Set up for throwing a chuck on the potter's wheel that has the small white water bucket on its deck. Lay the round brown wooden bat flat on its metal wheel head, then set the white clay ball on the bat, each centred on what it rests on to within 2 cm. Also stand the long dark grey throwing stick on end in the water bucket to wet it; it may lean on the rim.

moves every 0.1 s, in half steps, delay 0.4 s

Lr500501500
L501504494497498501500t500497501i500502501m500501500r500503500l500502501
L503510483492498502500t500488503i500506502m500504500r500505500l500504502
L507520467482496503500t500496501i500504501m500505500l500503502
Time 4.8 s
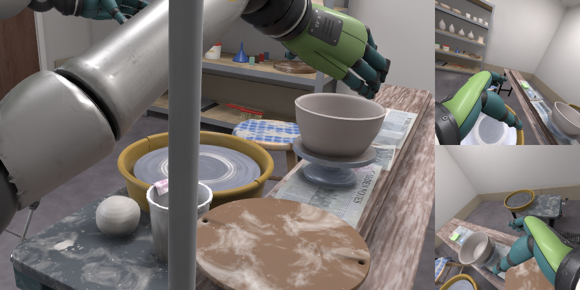C521 R543527406521556580595510469096t515488623i521606624m504606625r487607622l472604602e458534316 L461530515587546482467526409096t515512623i521394624m504394625r487393622l472396602e336531464

L512530451473492503500t500495501i500505501m500503500r500505500l500504502
L516536437467490504500t500489502i500508502m500504501
L516540433464490507500t500499500i500499499m500504500r500503500l501500500e537524417
L517540431464490507500t500499499i500496498m500505500r500504500l500499500e526514436
L517542431464490507500l500501500e513506454
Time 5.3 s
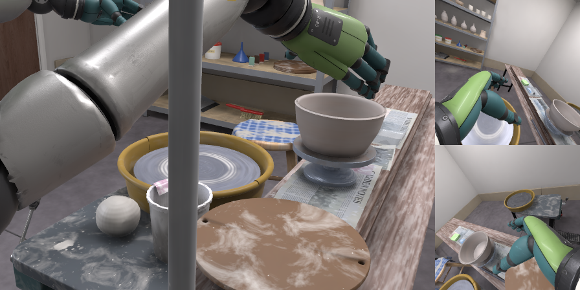C521 R543527406521556580595509469096t515488623i521606624m504606625r487607622l472604602e458534316 L462533510586546479469516406091t515505625i521400626m504398625r487398622l472399604e339534459

L516542428462490506500t500500499i500501498m500505500r500505500l500502501e508504463
L515540430464490507500t500499500m500501500r500501500l500502501e505502471
L515542430464490507500t500491501i500497499m500503500r500501500l500503502e505502475
L517542431462490506500t500498500i500495499m500502500r500503500l500498499e506500482
L518542429462490506500t500497500i500502500m500505500r500505500l500502501e505500487
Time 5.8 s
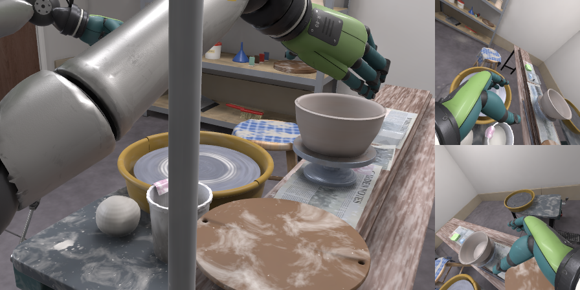C521 R543527406521556580595509469096t515488623i521606624m504606625r487607622l472604602e458534316 L467544491587542473478483404082t515502625i521405627m504403625r488404622l472402605e347539440

L517540431464490507500t500499499i500509499m500505500r500505500l500505502e505500491
L516542428464490507500i500510500m500505500r500505500l500510503e506500494
L515542430464490507500t500497500i500508500m500505500r500505500l500509502e505502499
L515542430462490506500t500496500i500504500m500505500r500505500l500507501e507502504
L517542431462490506500t500495500i500503500m500505500r500505500l500504500e508502507
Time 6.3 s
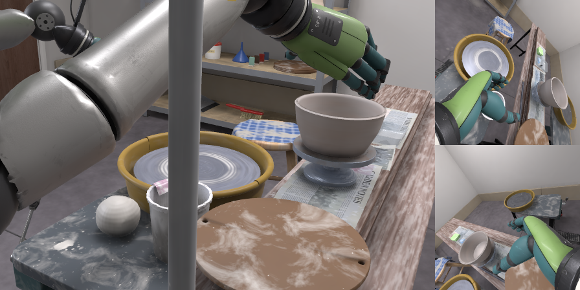C521 R543527406521556580595509469096t515488623i521606624m504606625r487607622l472604602e458534316 L471555472587537468490450414075t515497625i521406626m504408625r488409621l472403606e348540433

L517542431464490507500i500503500m500505500r500505500l500505500e509502508
L515542430464490507500t500496500i500504500m500505500r500505500e511504509
L515542430464490507500t500496500m500505500r500505500l500504500e512504512
L515542430462490506500t500495500i500504500m500505500r500505500l500503500e515504506
L515542430462490506500t500496500i500505500m500505500r500505500l500505500e519502483
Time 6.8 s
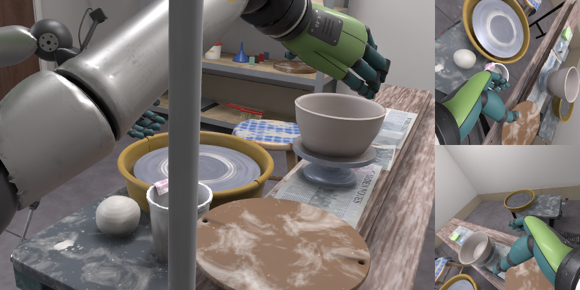C521 R543527406521556580595509469096t515488623i521606624m504606625r487607622l472604602e458534316 L476566453589530465501423436061t515492624i521416626m504416625r488416621l472416609e350540432

L515542427462490506500t500496500i500505500m500505500r500505500
L515542430464492507500t500496500i500506500m500505500r500504500l500504500
L516544433465492505500t500496500i500505500
L519546444471492502500t500496500e524502491
L523550453477494500500t500498500i500503500e525506517
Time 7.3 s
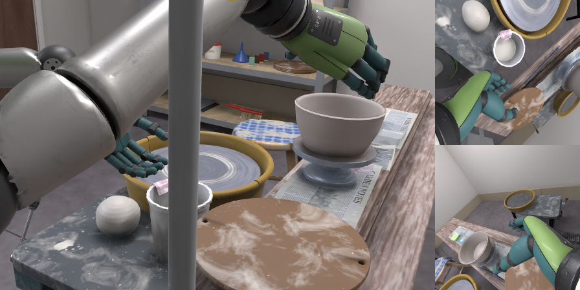C521 R543527406521556580595509469096t515488623i521606624m504606625r487607622l472604602e458534316 L480577434591522465510406467048t515486624i521422626m504424625r488424622l472422609e354541432

L526552471486498496500t500492499i500504499m500502499e529506522
L528554484494500494500t500498500i501500500m499500500e534504517
L524546491499500495500m500499500
L516534496498502496500m500499500
L508518498i500499500
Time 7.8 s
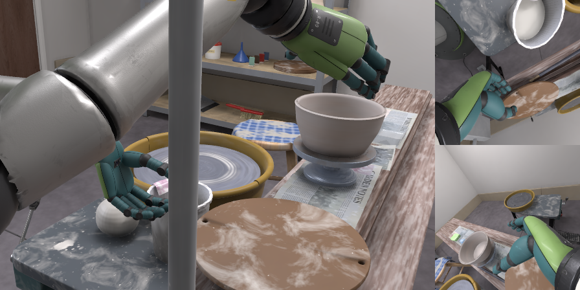C521 R543527406521556580595509469096t515488623i521606624m504606625r487607622l472604602e458534316 L486589418593515467514401494038t515481624i521429626m504428625r488427622l472425609e360541426

L504506500500500500500
hold
hold
L500500500t500499500i500501500l500501500
L508502498501500498500t500497499i500502499r500503500l500502500
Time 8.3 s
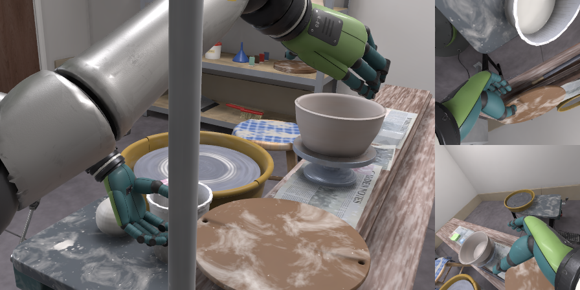C521 R543527406521556580595509469096t515488623i521606624m504606625r487607622l472604602e458534316 L490598416593510466510401497036t515479624i521428626m504428625r488427622l472425609e367542430

L519502495500500496500t500490498i500506499m500502500r500505500l500504500e519502516
L533504491497500494500t500496500i500504500m500504500l500504500e531502527
L541504489497500494500t500498501i500503501r500505500l500505500e541500524
L545504487496500491500t500499501i500502500m500504500e547498523
L542504487496500491500m500501500e545498526
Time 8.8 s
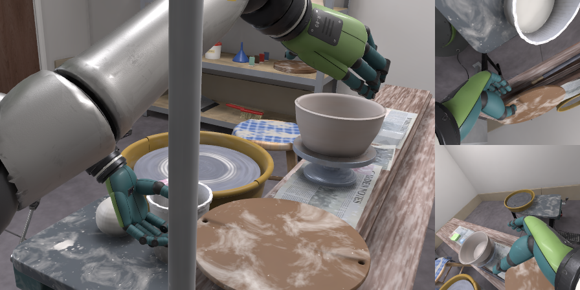C521 R543527406521556580595509469096t515488623i521606624m504606625r487607622l472604602e458534316 L492598416594510466509400496033t515477624i521429625m504428625r488428622l472426609e368542429

L535504492497500494500t501488497i499507498m500503499e540496523
L525504496t500499500i499500500m500500501e529496517
L514502496499500497500t500492498i500504500m500502500
Lt499505501i501497501
hold
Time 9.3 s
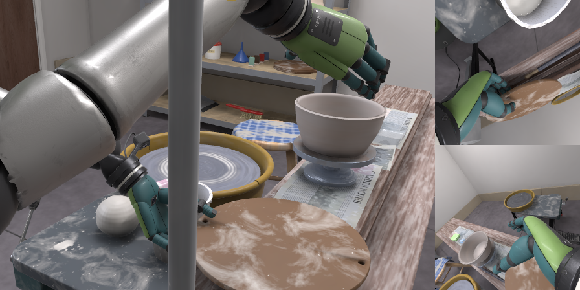C521 R543527406521556580595509469096t515488623i521606624m504606625r487607622l472604602e458534316 L502599413594501466501400500023t515472624i521435625m504433625r488434622l472432609e379542436

Lt500503501i500501500m500502500r500503500l500503500
Lt500498501i500504500m500504500r500505500l500505500
Ll500505500
Lt500496500i500504500m500504500r500505500l500505500
Lt500496500i500504500m500504500r500505500l500505500
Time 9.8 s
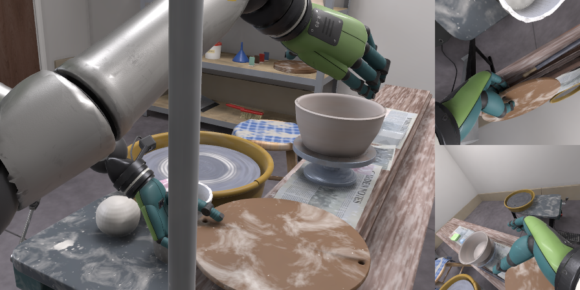C521 R543527406521556580595510469096t515488623i521606624m504606625r487607622l472604602e458534316 L505599412594500466500400500020t515470624i521435625m504435625r488434622l472432609e383542438

Lt500496500i500504500m500504500r500505500l500505500
Lt500496500i500505500m500504500r500505500l500505500
Lt500496500i500499500m500504500r500500499l500505500
Lt499500500i500499500m500505500r500499499l500505500
Lt500493497i499504498m500501499r500502499l501501500
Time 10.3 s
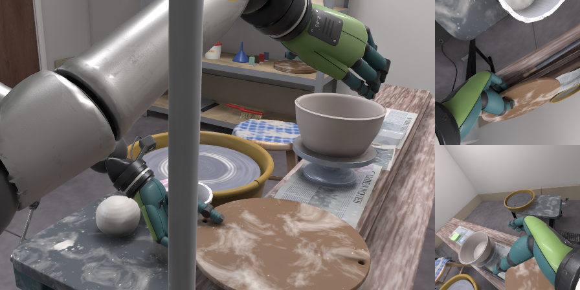C521 R543527406521556580595510469096t515488623i521606624m504606625r487607622l472604602e458534316 L505600412594500466500400500009t515465624i521441625m504440625r488442622l472440609e383542438

Lt502480492i499512496m500504497r500502499l501502499
Lt504469486i499517494m500506496r500503499l501503499
Lt504469485i499517493m501508496r501504499l501502499
Lr501503499
Ll501503499
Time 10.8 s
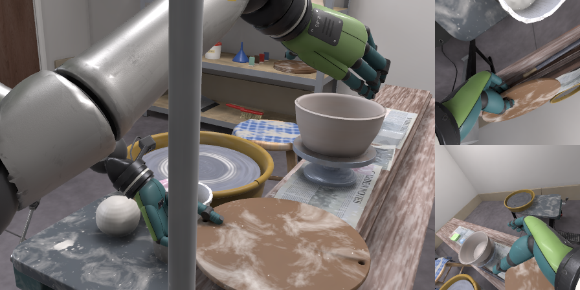C521 R543527406521556580595509469096t515488623i521606624m504606625r487607622l472604602e458534316 L505600412594500466500400500006t515464624i521443625m504443626r487443621l472444610e382542438

Lr500504498l501502499
hold
L500498500
L499494502498500499500
L496488502497502494500
L491478504494502490500
L487470506494500487500
L478464510495496488500
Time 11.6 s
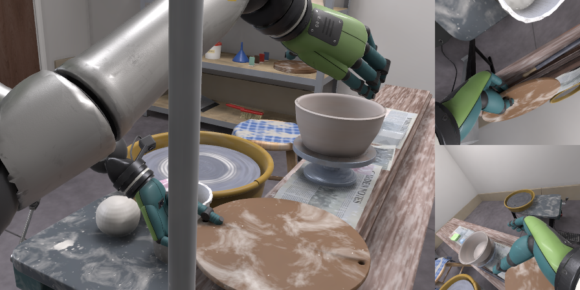C521 R543527406521556580595510469096t515488623i521606624m504606625r487607622l472604602e458534316 L505599412594500466500400500003t515462624i521444625m505443625r487443621l472444609e382542438

L469460517497494489500r501503499l499500500
L463458520496492491500
L462460522497490494500
L470468515499490495500r500501500l501500500
L481478509
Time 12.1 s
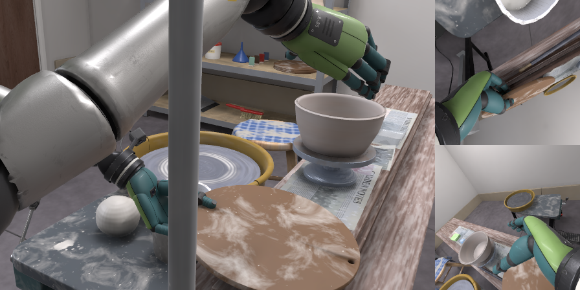C521 R543527406521556580595510469096t515488623i521606624m504606625r487607622l472604602e458534316 L501592414594490468491400503004t515462624i521444625m505443624r487444620l473445608e377542441

L491488504
hold
hold
hold
L487496506499494497500
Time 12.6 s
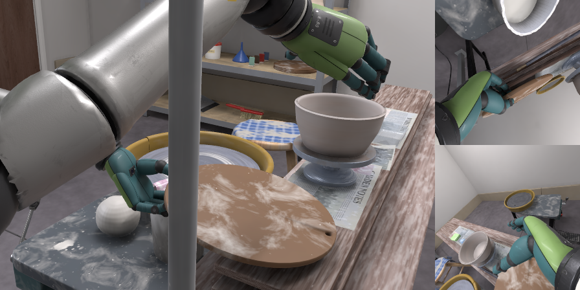C521 R543527406521556580595510469096t515488623i521606624m504606625r487607622l472604602e458534316 L493584419596488474488401503004t516462624i521443625m505443625r488444621l473445609e363542437

L468494516498486499500
L443492527497478501500e439488441
L424490539498470503500e425478422
L411488545499466506500e423466409
L409488549501464505500e429462419
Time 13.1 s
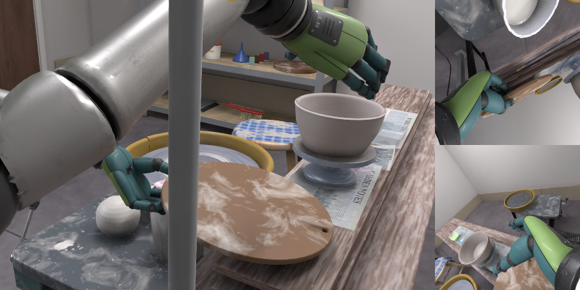C521 R543527406521556580595510469096t515488623i521606624m504606625r487607622l472604602e458534316 L491584420597488477488401503004t516462624i521443625m505443625r488444621l473445608e362542435

L417492556500464504500e441466450
L438496563498468503500e460478477
L465504572499476502500e488494497
L487512578499480502500e507506511
L501514586499482502500e520514521
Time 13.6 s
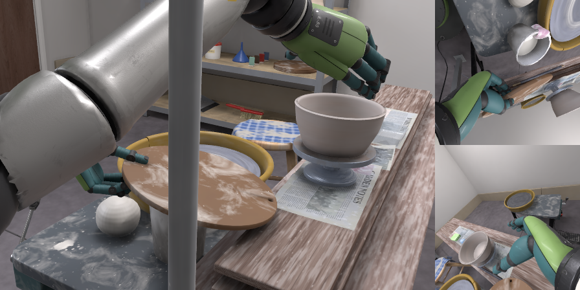C521 R543527406521556580595510469096t515488623i521606624m504606625r487607622l472604602e458534316 L469582433600495505495400500004t516462624i521443625m505443625r488443621l473445608e343535414

L504516588499482502500e524516526
L505516586498484499500e529516526
L505516586498484499500t503470486i499518492r500503499e532516525
L505516586499484502500e534516525
L504516588499484502500
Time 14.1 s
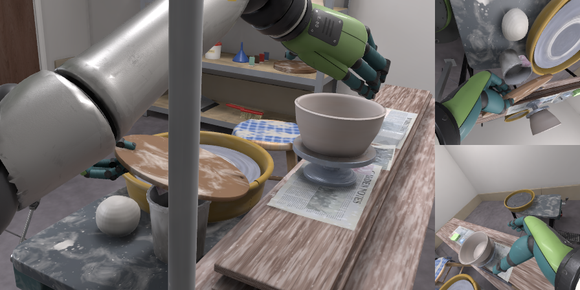C521 R543527406521556580595509469096t515488623i521606624m504606625r487607622l472604602e458534316 L463585454597501525500400501004t516462624i521443625m505443625r488443621l473445608e341534414

L504516588499484502500
L505516586499484502500
L507516587499484502500
L505516586499484502500
L503518585499484502500
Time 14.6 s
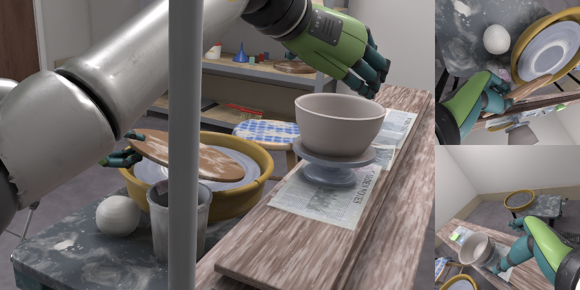C521 R543527406521556580595509469096t515488623i521606624m504606625r487607622l472604602e458534316 L464590478592504539503400503004t516462624i521443625m505443625r488444621l473445608e349538421

L503516585499484502500
L506514585499484502500
L506514577499486502500
L504510556500490500500
L502506536500492500500
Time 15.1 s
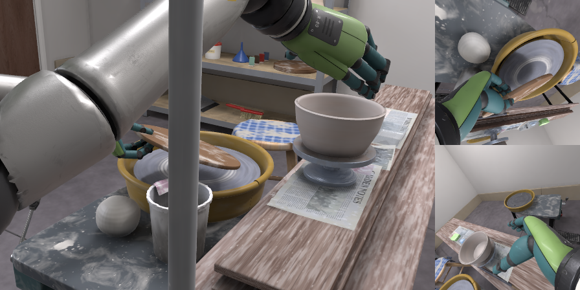C521 R543527406521556580595509469096t515488623i521606624m504606625r487607622l472604602e458534316 L465596502585508552507400505004t516462624i521443625m505443625r488444621l473445608e361542429

L499500518
hold
L500498500
L501498498502500497500
hold
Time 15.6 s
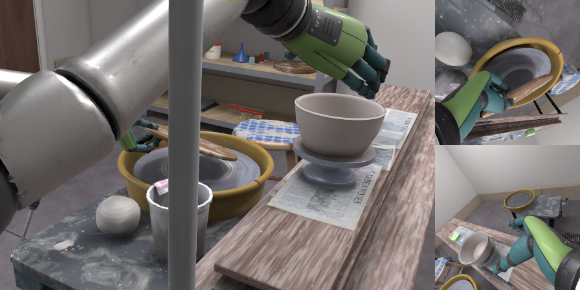C521 R543527406521556580595510469096t515488623i521606624m504606625r487607622l472604602e458534316 L466599518579511560509401507004t516462624i521443625m505443625r488444621l473445608e372543437

L500500500
L499506502
L499516502502500501500
L496530502499500502500
L496544502494500506500t502477490i499514495m500506498
L495548504490500513500t500492497i500505498m500502499r500501500
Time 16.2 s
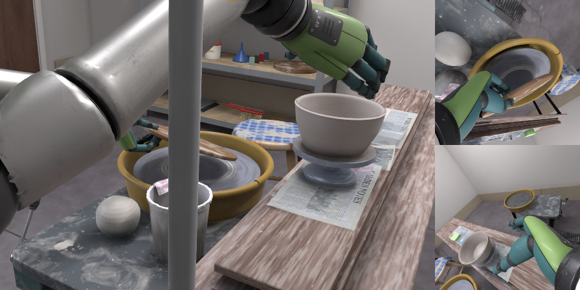C521 R543527406521556580595510469096t515488623i521606624m504606625r487607622l472604602e458534316 L466599519579511560509401507004t516462624i521443625m505443625r488444621l473445608e372543437

L498546503488500516500t500501500i500499500m500499500r500499500
L499544502482500522500i500499500m500498500r500498500l500498500
L501538503479500527500m500499500r500499500l500499500
L502532504478500529500t500501500i500500499l500499500
L502528501479498527500t500503500i500498500m500498500r500498500l500498500
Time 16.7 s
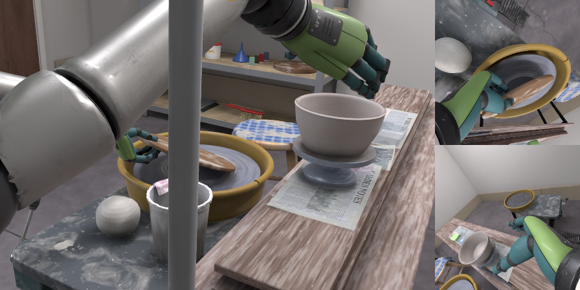C521 R543527406521556580595509469096t515488623i521606624m504606625r487607622l472604602e458534316 L465609519578519560515402512004t516462624i521443625m505443625r488444621l473445608e376542440

L503518502482498522500t500508500i500494500m500494500r500494500l500495500
L503512502484500519500t500505500i500496500m500497500r500496500e542488520
L502506504485500517500t500508500i500493500m500493500r500493500l499491499
L504502500487500514500t500502500i500498500m499497500r500497500l500494499
L503502502489500515500t500506500i500494500m499493500r500493500l500491499
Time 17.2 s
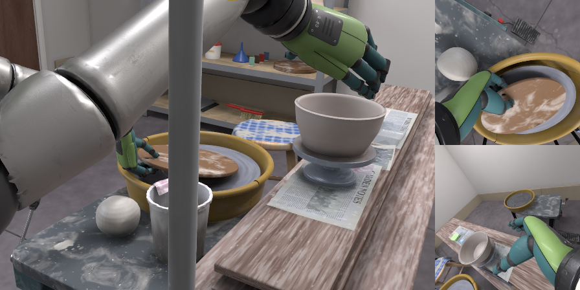C521 R543527406521556580595509469096t515488623i521606624m504606625r487607622l472604602e458534316 L465620520570546554537411528009t515465624i521441625m505441625r487442621l473441609e387540447

L503502502489500515500t500502500i500498500m499498500r500497500l502494499
L504500505489500515500t500507500i500492500m500494500r500493500l502491499e534484517
L502500504487498514500t500503500i500497500m500498500r500497500l501496500e536482518
L503502502487498514500t500507500i500492499m500493500r500493500l501495500e535482523
L503502502489500515500t500503500i499497499m500498500r500498500l501497500e534480525
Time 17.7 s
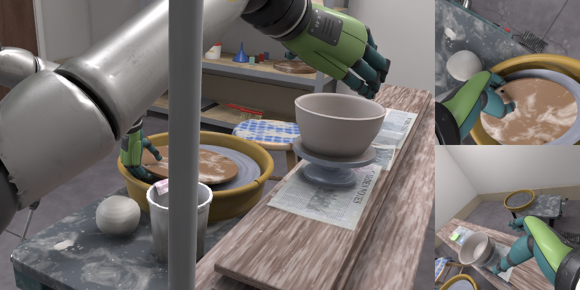C521 R543527406521556580595509469096t515488623i521606624m504606625r487607622l472604602e458534316 L465622520562562548550422538025t515473624i521433625m504433625r487434621l472429609e396537453

L503500502488500516500t500508500i499492499m500493500r500493500l500493500e538474529
L502500501487500518500t500503500i499497500m500497500r500497500l500497500e543468534
L497500501483500520500t500508500i500492500m500492500r500493500l500493500e552458542
L492500502482498522500t500505500r500495500l500496500e559444550
L484500504485496521500m500493500r500496500l499499501e554440555
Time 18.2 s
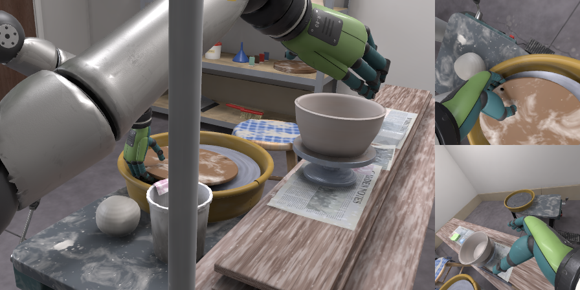C521 R543527406521556580595509469096t515488623i521606624m504606625r487607622l472604602e458534316 L466623521553574541559433545041t515480624i521423625m504426625r487425621l474418608e405533458

L493498496489500515500i500501501l499504501e541446549
L509496489i500504501e525464533
L511494490496502502500m500499500
L501496498r500501500l500501500
Lm500502500r500501500
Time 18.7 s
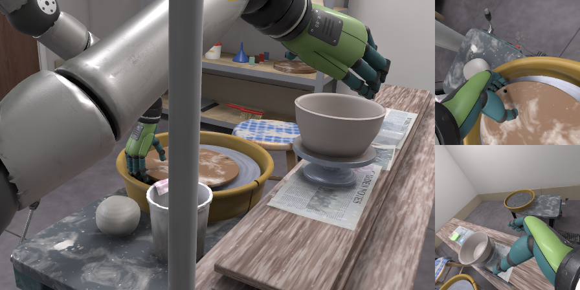C521 R543527406521556580595509469096t515488623i521606624m504606625r487607622l472604602e458534316 L464624521538587531569451553057t515488624i521414625m504418625r487416622l473411608e418520470

hold
Lt500502500i500498500m500501500r500499500l500498500
L499496502m500499500r500498500
L499488502m500499500r500499500
L500476500t500504500i500497500m500497500r500497500
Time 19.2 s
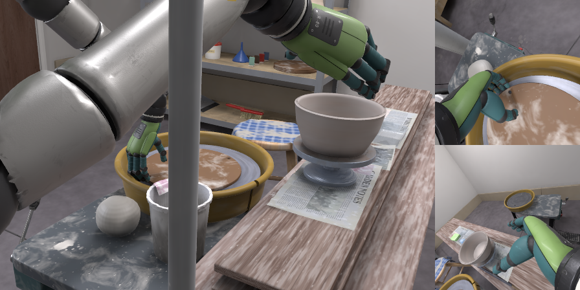C521 R543527406521556580595510469096t515488623i521606624m504606625r487607622l472604602e458534316 L465624519536589527571455554057t515489624i521418626m504416625r487417622l473415609e421516475

L500462500t500501500i500499500m500499500r500499500l500499500e504526438
L497456498504506500500t500504500i500496500m500496500r500496500l501499501e495532432
L494454494507514500500e488534428
L495466493507512500500e480528451
L498484496l500498499e473522487
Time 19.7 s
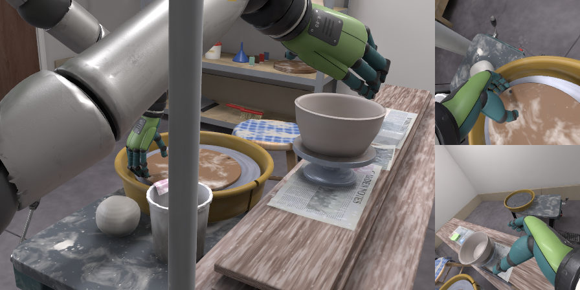C521 R543527406521556580595509469096t515488623i521606624m504606625r487607622l472604602e458534316 L465620520536589527571455554062t515492624i521415626m504415625r487415622l472413609e422518468

L500498500l499497499e470518512
Le470514520
Ll500500501e472512521
Ll500501500e472510521
Ll501500500e473510523
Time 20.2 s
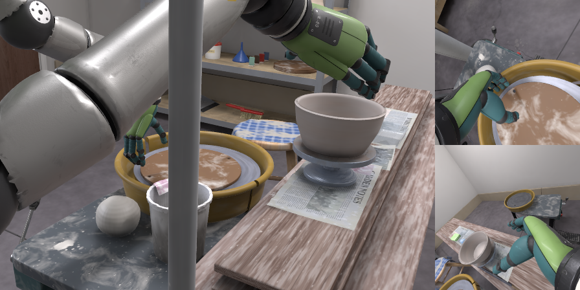C521 R543527406521556580595510469096t515488623i521606624m504606625r487607622l472604602e458534316 L464611519538588528574453547068t515494624i521412626m504412625r487412622l473411609e419526455

L498496499500504500500t500502500i500499500m500498500r500498500l500497499e469512517
L488480493507516500500e456526488
L478464487513526498500t500503500i500497500m500497500r500497500l499496499e440538467
L474456480514532499500e435536460
L476456481516534500500t500503500i500497500m500498500r500497500l500498499e440530465
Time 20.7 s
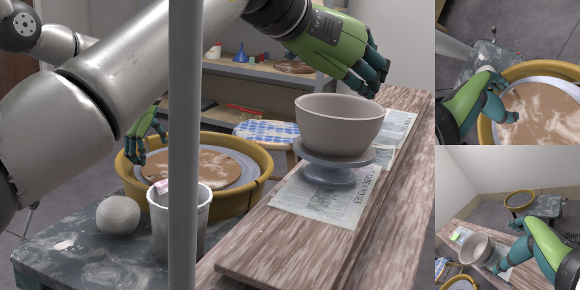C521 R543527406521556580595510469096t515488623i521606624m504606625r487607622l472604602e458534316 L464611519538588529575453547068t515495624i521412626m504412625r487412622l473412609e411529460

L478462482518534501500
L478470482518534501500t500503500i500498500m500498500r500497500l500497499
L482486483515534502500m500498500
L486500480514534504500t500502500i500497500m500497500r500498500l499495498
L487512479516534505500i500498500
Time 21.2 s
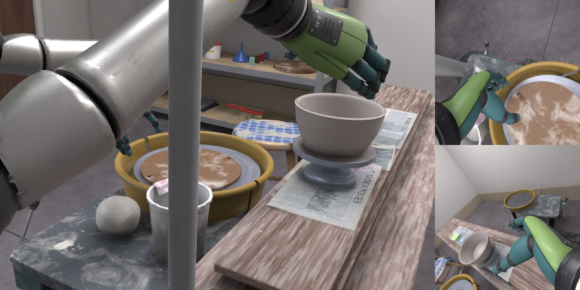C521 R543527406520556580595510469096t515488623i521606624m504606625r487607622l472604602e458534316 L459601515545585528583449520075t515498624i521408626m504408625r487408622l473408608e396537454

L489516480517534503500t500502500i500497500m500497500r500498500
L489518480515534502500l500498499
L490520478514534504500t500502500i500498500m500498500r500497500l500497499
L490518478516534505500e452502502
L490518478514532504500t500502500i500498500m500498500r500498500l500497499
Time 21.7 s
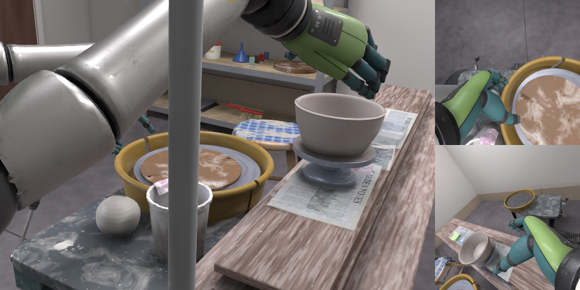C521 R543527406521556580595510469096t515488623i521606624m504606625r487607622l472604602e458534316 L454600509552582525586450486081t515501624i521405626m504405625r487405622l472405607e382541448

L488520477514534504500
L490518478514534504500t500502500i500498500m500497500r500498500l500498499
L490518478516534505500
L490518478515534502500t501502500i500498500m500498500r500497500l500497499
L490518478514534504500
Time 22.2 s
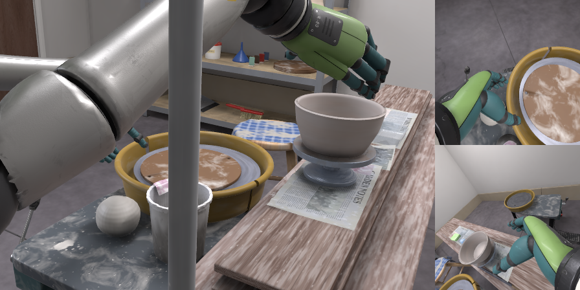C521 R543527406521556580595509469096t515488623i521606624m504606625r487607622l472604602e458534316 L452605503556581519578457453087t515504624i521402626m504402625r487402622l472401605e370542447

L492518479514532504500t500503500i500498500m500498500r500498500l500498499e464494514
L490518478514532504500t500502500
L490518478514534504500t500502499i500498499m500497500r500498500l500498499
L490518478516534505500t500501500
L489518480517534503500t500502499i500497499m500497500r500497500l500499499
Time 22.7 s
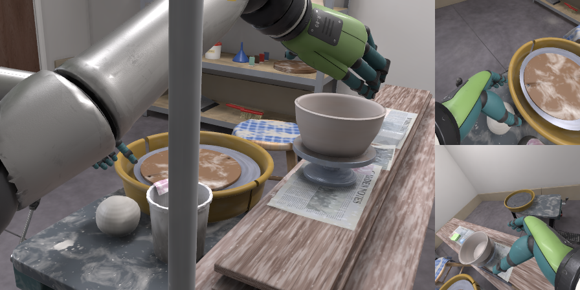C521 R543527406521556580595510469096t515488623i521606624m504606625r487607622l472604602e458534316 L449610497558581512559469426093t515507624i521399626m504400625r487399622l472400604e359541447

L488520477514534504500t500502500
L490518478514534504500t500502499i500495498r500498500l500498499
L492516479514534504500m500499500e479490520
L490518478514534504500t500501500r500499500e481490521
L491518481514532504500t500501500i500496499m500499500e484492516
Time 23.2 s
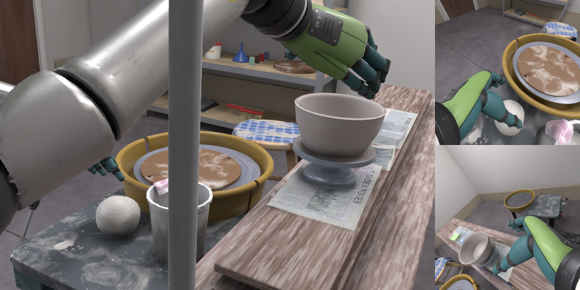C521 R543527406521556580595510469096t515488623i521606624m504606625r487607622l472604602e458534316 L446615490558582505533483407096t515510624i521399626m504396625r487396622l472398604e350539450

L492516482512528503500e487494511
L495512485509522501500
L496508491506514501500
hold
L500500500500502500500
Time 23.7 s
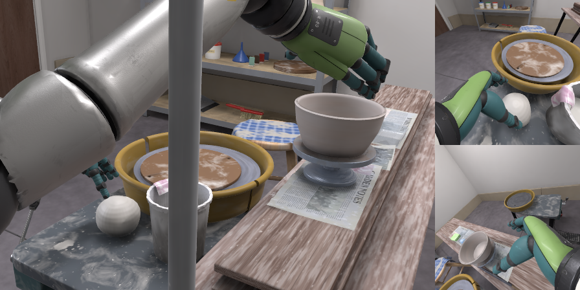C521 R543527406521556580595510469096t515488623i521606624m504606625r487607622l472604602e458534316 L444620484555583499504496400096t515512623i521398625m504394625r487394622l472396602e345537455

L500500500
hold
hold
Lt500502499i500496498m500498499
Lt500509496i500488494m500493497r500496498l500499499
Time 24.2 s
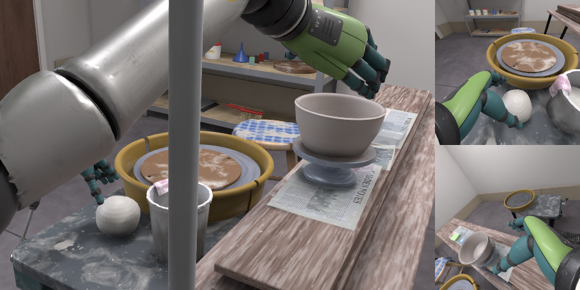C521 R543527406521556580595509469096t515488623i521606624m504606625r487607622l472604602e458534316 L443621483554584497494500400096t515512623i521396625m504394625r487394622l472396602e343536456

Lt500517491i500480488m500486492r501492495l499493495
Lt502521486i500478486m500480486r501483489l499489492
Lt498516487i500485488m501486488r501482487l497481484
Li500491491m501491492l498486487
Lt499503496m500494495r500492494
Lr499495496l500496495
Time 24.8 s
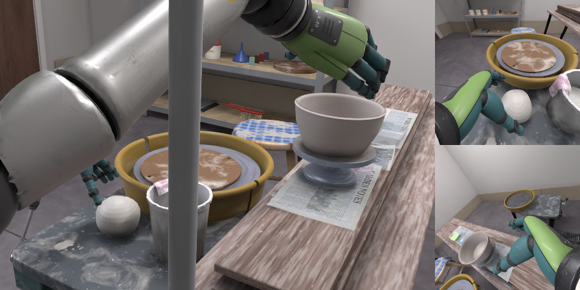C521 R543527406521556580595510469096t515488623i521606624m504606625r487607622l472604602e458534316 L443621483554584497495500400096t515524618i521382618m503385620r487388619l472394601e343536456

hold
L503508499m500499500
L506518501l499497496
L512536503l499497496
L519552504500498500500t500499502i500502502m500502502r500502501l499498498
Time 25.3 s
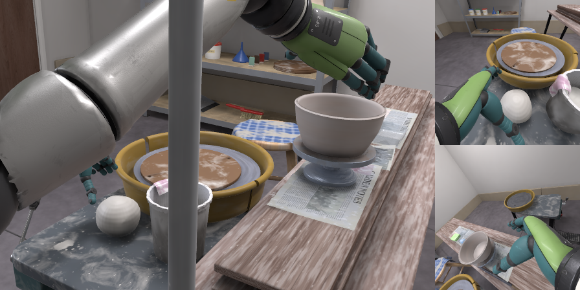C521 R543527406521556580595510469096t515488623i521606624m504606625r487607622l472604602e458534316 L443621483554584497495500400096t515536606i521370607m504370608r488370606l471379588e343536456

L521560503t500498502m500502501
L522558501t500499501m500502501l500500499e565514492
L522554501t500497502i500502501r500502502e565510496
L520546502t500494504i500504502m500502501e560508496
L514534499t500499500i500501501m501500500e547504495
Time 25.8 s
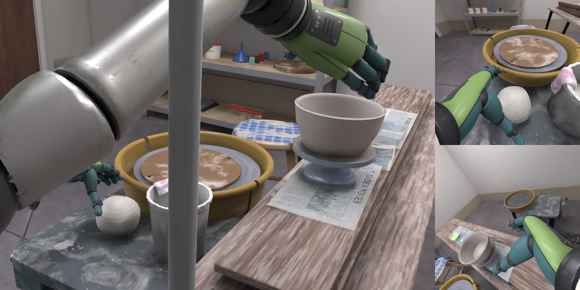C521 R543527406521556580595509469096t515488623i521606624m504606625r487607622l472604602e458534316 L446630483555584497495500400096t515536607i520371608m504370609r487370605l470377586e350539454

L510520499t500497502i500502502m500501501r500505504l501504505e532502498
L503512502t500501499i501499500r500500501l500500501
Lr500499499l500499500
Lt499501499
Lt499500501i500502502m500501502r500503502l500501501
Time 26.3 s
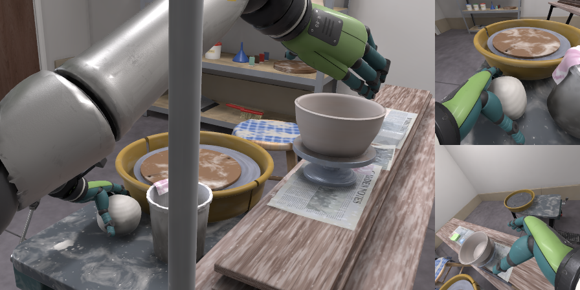C521 R543527406521556580595509469096t515488623i521606624m504606625r487607622l472604602e458534316 L451642483555584497495500400096t516533609i521374610m504372610r487373607l470377585e365541452

Lt500493506i500508506m500507506r500509507l502506507
Lt500489508i500513509m500512509r500511509l502510510
Lt500488508i500513509m500513509r500512508l501510509
Li500512508m500512508r500512508l500511509
Lt500502500i500499499m500512506r500512506l500511508
